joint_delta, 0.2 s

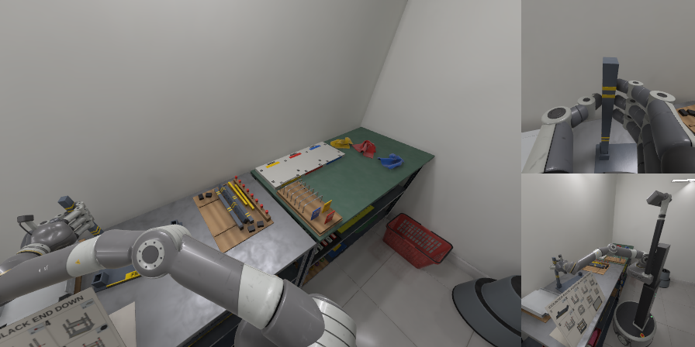R joints -50 73 53 50 80 -98 42, 581 719 271, 97 8 -23, 9 -100 1, 16, tips 0 -21 175, 30 18 178, 0 19 178, -30 19 178. Torso joints 785. Base. Camera 23 138 805, 75 -17 -64, -22 -97 0

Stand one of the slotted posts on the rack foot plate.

R500500500500500501500505t500497500i500503500m500503500r500503500 B500500500
